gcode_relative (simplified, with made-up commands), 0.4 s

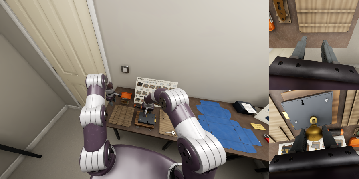R 468 6 1042, 17 1 -98, -2 100 0, 44. L 498 343 1031, 0 0 -100, -98 17 0, 43. Base. Camera 23 20 1746, 69 15 -70, 22 -98 0

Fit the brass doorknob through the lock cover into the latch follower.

T1 G91 G1 X0.4 Y0.0 Z-3.0 A0.0 B0.0 C0.0 S31.4
